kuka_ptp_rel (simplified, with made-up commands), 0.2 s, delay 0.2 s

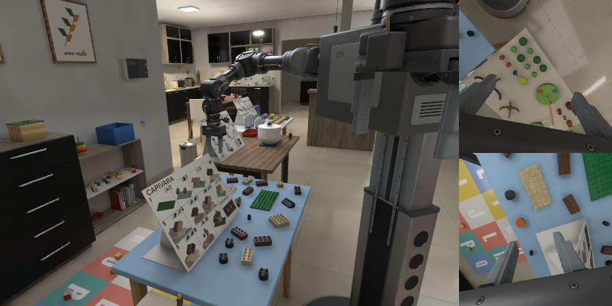R joints 99 68 -124 97 -64 1 76, 434 -531 253, -1 0 -100, -68 74 1, 52. L joints -19 136 21 121 -60 33 146, 410 417 537, 0 0 -100, 0 100 0, 110. Torso joints 887. Base. Camera 690 667 619, -25 -92 -30, -96 27 -3

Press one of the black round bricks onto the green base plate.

R: PTP_REL {A1 -6.54, A2 -2.01, A3 -0.42, A4 -7.91, A5 6.42, A6 2.27, A7 -4.33}
L: PTP_REL {A1 0.06, A2 0.05, A3 0.03, A4 -0.01, A5 -0.02, A6 0.08, A7 0.02}
